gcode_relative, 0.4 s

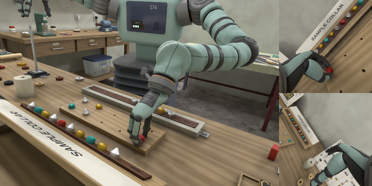R 441 -277 276, 0 0 -100, 100 0 0, 81, tips 13 -10 103, 18 89 104, 3 90 105. L 622 177 28, 0 0 -100, -97 26 0, 16, tips 12 -22 105, 20 -51 105, 5 -50 106. Camera 981 290 299, -87 -30 -39, -34 94 6

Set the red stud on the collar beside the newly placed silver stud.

T1 G91 G1 X0.3 Y0.0 Z-0.1
T2 G91 G1 X-2.4 Y-1.3 Z19.6 A0.0 B0.0 C0.0 S0.0
T2 M100 (thumb) 1.2 -7.2 -2.5
T2 M100 (index) -0.6 1.8 -0.9
T2 M100 (middle) 0.1 2.2 -1.9
